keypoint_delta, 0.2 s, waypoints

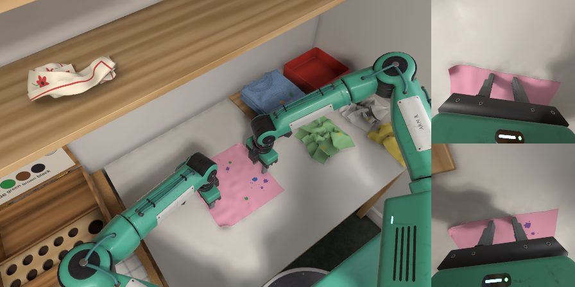R 98 924 552, -1 100 0, 57 0 -82, 39. L -89 924 426, -1 100 0, -57 0 82, 41. Base. Camera 938, -5 81 58, 100 7 0

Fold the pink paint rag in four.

R499502501502501498502501498 L499503500504501497499501504 B500500500
